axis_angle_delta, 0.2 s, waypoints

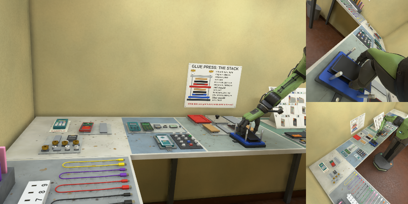R 259 -319 56, 4 -14 -99, 98 21 1, 63, tips 16 8 124, 24 86 125, 6 86 125, -10 42 59. Base. Camera 825 894 478, -2 -97 -23, -100 0 7

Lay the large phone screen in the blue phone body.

position: 0.0 0.1 -0.9; rotation: 0.19 0.95 0.26 0.5; gripper: 4.8; thumb: 0.0 0.7 0.0; index: 0.0 -0.2 0.0; middle: 0.0 -0.2 0.0; ring: 0.0 0.0 0.0
base: 0.0 0.0 0.0
